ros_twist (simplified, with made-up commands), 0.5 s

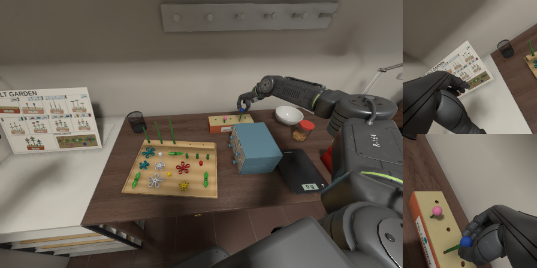R 624 -443 144, 1 0 -100, 97 25 0, 15, tips 12 25 104, 19 52 106, 4 53 105, -9 33 49, -17 32 45. L 459 336 353, 0 0 -100, -100 0 0, 81, tips 13 10 103, 18 -89 104, 3 -90 105, -11 -90 102, -24 -88 86. Base. Head -21 46. Camera 129 -29 594, 65 -25 -72, -35 -93 0

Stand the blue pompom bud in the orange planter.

right_twist: {linear: {x: 0.002, y: -0.001, z: -0.015}, angular: {x: 0.00, y: 0.00, z: 0.00}}
right_gripper: {position: 0.000}
right_thumb: {thumb_x: 0.000, thumb_y: 0.000, thumb_z: 0.000}
right_index: {index_x: 0.000, index_y: 0.000, index_z: 0.000}
right_middle: {middle_x: 0.000, middle_y: 0.000, middle_z: 0.000}
right_ring: {ring_x: 0.000, ring_y: 0.000, ring_z: 0.000}
right_little: {little_x: 0.000, little_y: 0.000, little_z: 0.000}
left_twist: {linear: {x: 0.000, y: 0.000, z: 0.000}, angular: {x: 0.00, y: 0.00, z: 0.00}}
left_gripper: {position: 0.081}
left_thumb: {thumb_x: 0.000, thumb_y: 0.000, thumb_z: 0.000}
left_index: {index_x: 0.000, index_y: 0.000, index_z: 0.000}
left_middle: {middle_x: 0.000, middle_y: 0.000, middle_z: 0.000}
left_ring: {ring_x: 0.000, ring_y: 0.000, ring_z: 0.000}
left_little: {little_x: 0.000, little_y: 0.000, little_z: 0.000}
cmd_vel: {linear: {x: 0.000, y: 0.000}, angular: {z: 0.000}}
head: {pan: 0.00, tilt: 0.00}
